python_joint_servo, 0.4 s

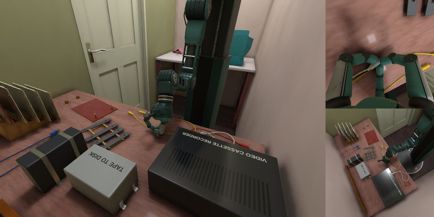R joints -15 3 114 12 -85 132, 443 78 4, 16 -27 -95, -51 -84 15, 8, tips 0 -14 136, 8 5 134, -13 7 136. Torso joints 651. Base. Camera 792 462 438, -62 -59 -52, -70 72 1
arm.servo_j([-0.269, 0.051, 1.993, 0.208, -1.482, 2.309])
arm.gripper.move(0.008)
arm.move_thumb(0.000, -0.014, 0.136)
arm.move_index(0.008, 0.005, 0.134)
arm.move_middle(-0.013, 0.007, 0.136)
torso.move(0.651)
base.move(0.000, 0.000, 0.000)

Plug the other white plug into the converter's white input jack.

arm.servo_j([-0.259, 0.054, 1.986, 0.199, -1.475, 2.261])
arm.gripper.move(0.018)
arm.move_thumb(0.000, -0.019, 0.136)
arm.move_index(0.015, 0.009, 0.136)
arm.move_middle(-0.016, 0.009, 0.136)
